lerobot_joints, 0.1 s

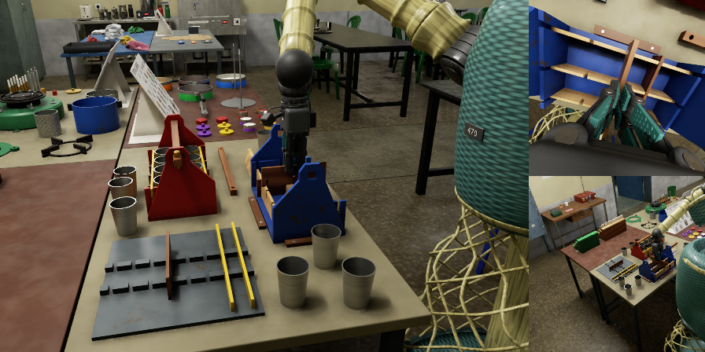R joints 133 42 39 131 105 57 71, 547 -175 927, -1 1 -100, 0 -100 -1, 5. Torso joints 608. Base. Camera 808 785 1337, -17 -90 -41, -98 20 -1
{"j1.pos": 133.4, "j2.pos": 41.6, "j3.pos": 39.2, "j4.pos": 131.0, "j5.pos": 105.2, "j6.pos": 56.9, "j7.pos": 70.5, "grip.pos": 5, "t1.pos": 607.6, "forward.pos": 0.0, "left.pos": 0.0, "turn_left.pos": 0.0}

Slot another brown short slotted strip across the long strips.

{"j1.pos": 132.7, "j2.pos": 41.2, "j3.pos": 39.0, "j4.pos": 130.8, "j5.pos": 104.6, "j6.pos": 56.4, "j7.pos": 70.9, "grip.pos": 0, "t1.pos": 607.5, "forward.pos": 0.1, "left.pos": 0.0, "turn_left.pos": 0.0}
